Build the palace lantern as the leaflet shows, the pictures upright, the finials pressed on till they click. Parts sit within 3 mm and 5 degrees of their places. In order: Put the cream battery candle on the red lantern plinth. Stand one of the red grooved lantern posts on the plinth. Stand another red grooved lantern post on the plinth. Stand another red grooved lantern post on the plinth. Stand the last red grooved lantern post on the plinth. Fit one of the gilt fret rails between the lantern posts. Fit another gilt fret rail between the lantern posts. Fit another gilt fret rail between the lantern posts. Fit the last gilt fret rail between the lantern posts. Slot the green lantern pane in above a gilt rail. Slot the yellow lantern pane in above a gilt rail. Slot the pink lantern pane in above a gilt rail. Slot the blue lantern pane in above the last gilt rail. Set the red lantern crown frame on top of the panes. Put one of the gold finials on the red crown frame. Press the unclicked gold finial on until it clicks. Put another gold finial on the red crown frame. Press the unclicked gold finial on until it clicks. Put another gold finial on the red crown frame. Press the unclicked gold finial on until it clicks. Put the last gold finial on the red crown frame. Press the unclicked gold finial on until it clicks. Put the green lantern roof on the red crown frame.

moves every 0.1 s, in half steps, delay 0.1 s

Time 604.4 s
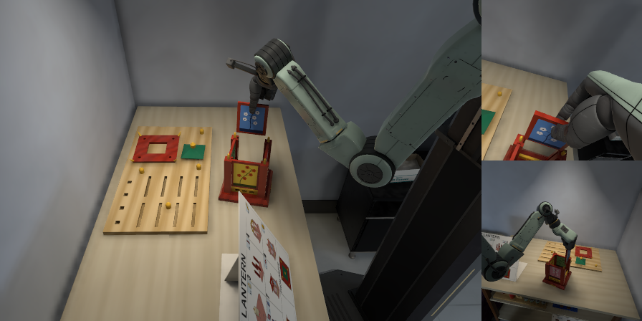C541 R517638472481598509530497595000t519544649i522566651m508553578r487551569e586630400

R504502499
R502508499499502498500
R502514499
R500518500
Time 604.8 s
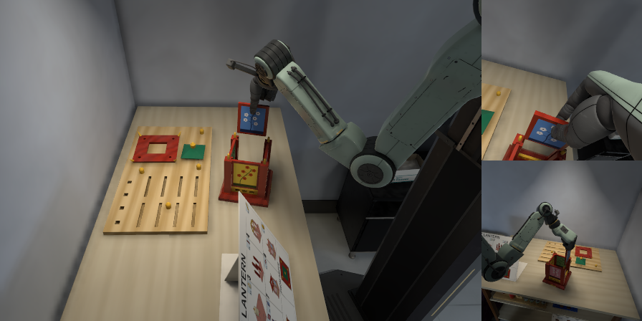C541 R518639471482598509532497595000t519544649i522566651m508553578r487551569e586630400

R500518500
R500516500
R500514500
R500512500
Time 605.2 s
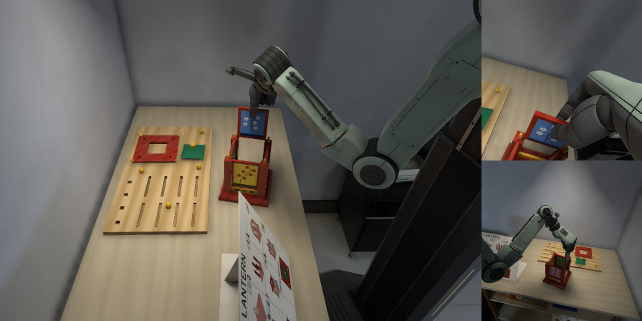C541 R518643471482598509532497595000t519544649i522566651m508553578r487551569e588631399

R499512498
R501510497
R502504499
hold
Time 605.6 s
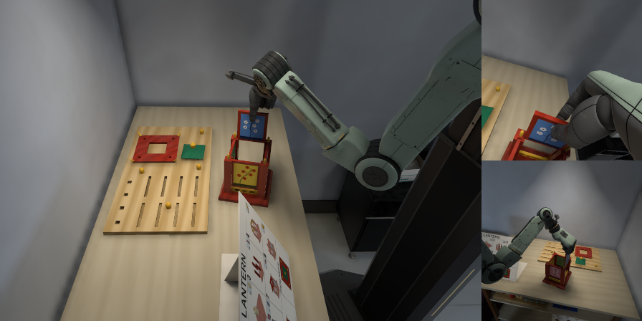C541 R518646471482598509532497595000t519544649i522566651m508553578r487551569e589631398

hold
R500524500
R500550500
R500566500
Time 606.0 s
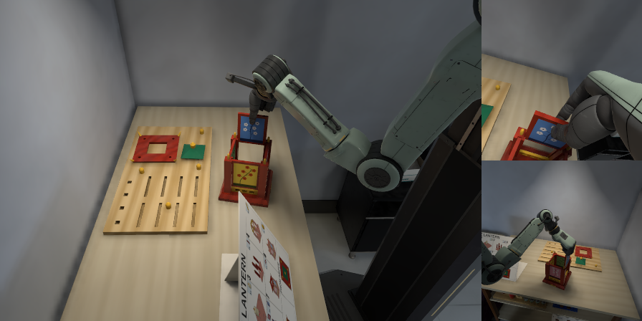C541 R518653471482598509532497595000t519544649i522566651m508553578r487551569e591632397

R500570500
R500574500
R500570500
R502556499
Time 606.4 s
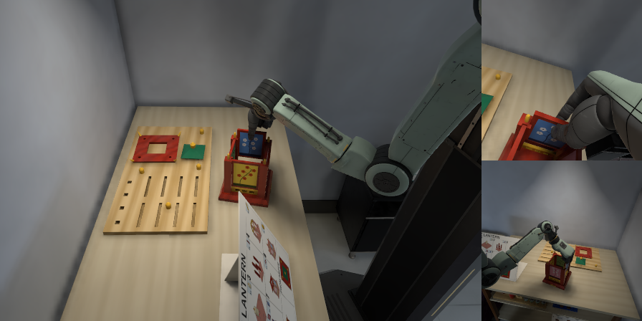C541 R518668472482598509532497595000t519544649i522566651m508553578r487551569e595632395

R502540499
R500520500
hold
hold
